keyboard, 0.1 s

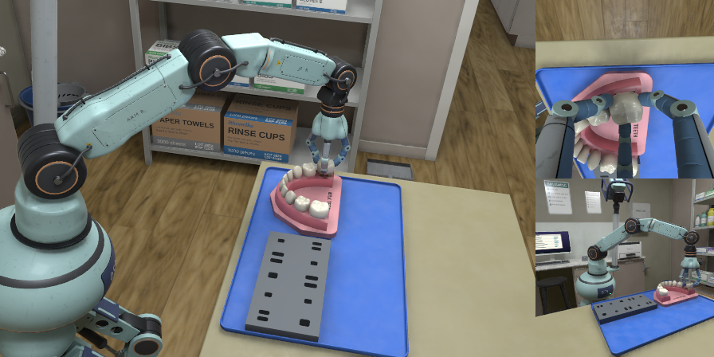R 193 826 1209, 0 100 -5, 75 -3 -66, 38, tips 0 -26 146, 25 14 146, -23 13 146. Base. Camera 905, 3 59 81, 100 -5 0

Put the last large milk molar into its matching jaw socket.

> d1 f4 s1 x15
